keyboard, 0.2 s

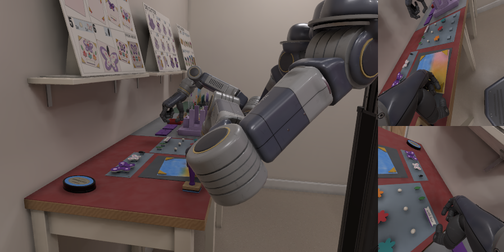R -69 246 1163, 0 100 -1, -91 0 -41, 12, tips 17 28 107, 17 67 108, 6 43 74, -10 40 66, -21 39 59. L 57 319 751, 7 99 -12, 51 -14 -85, 12, tips 18 -28 107, 17 -66 107, 6 -43 74, -10 -40 66, -22 -40 59. Base. Camera 1144, 0 22 98, 100 -1 0

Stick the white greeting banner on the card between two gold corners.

R> a2 f4 s2 e4 L> r13
